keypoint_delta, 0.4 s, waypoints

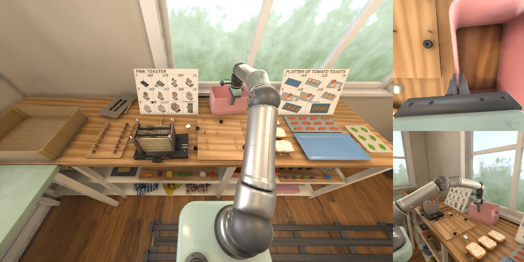R 239 558 712, 1 100 -1, -10 1 99, 3. Base. Camera 1481, 0 77 64, 100 0 0

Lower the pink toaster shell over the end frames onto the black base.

R475378480500501507501500498
